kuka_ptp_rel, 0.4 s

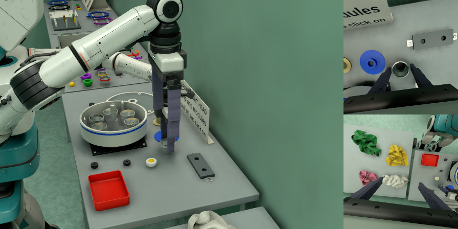R joints 145 44 -126 58 -61 115 -172, 462 -423 403, 0 0 -100, 0 100 0, 128. L joints 90 1 -100 45 -83 82 46, 588 31 39, 0 0 -100, 4 -100 0, 68. Torso joints 365. Camera 246 -1251 866, 24 85 -47, 96 -27 0

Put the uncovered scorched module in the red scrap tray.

R: PTP_REL {A1 0.03, A2 0.04, A3 0.00, A4 0.06, A5 0.00, A6 0.00, A7 0.02}
L: PTP_REL {A1 2.31, A2 0.74, A3 0.85, A4 1.56, A5 0.83, A6 2.05, A7 0.71}
